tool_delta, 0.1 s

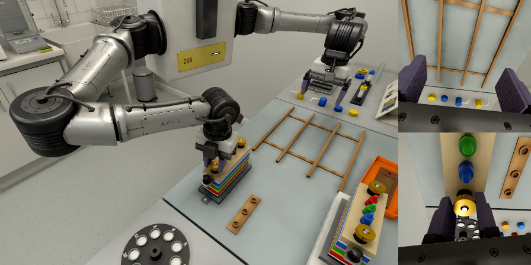R 44 439 431, 0 100 0, 90 0 -45, 29. L 382 340 630, 0 100 0, -77 0 64, 94. Base. Camera 1418, 0 62 79, 100 0 0

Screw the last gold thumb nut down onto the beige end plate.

R500500501500500542515 L500500500 B500500500
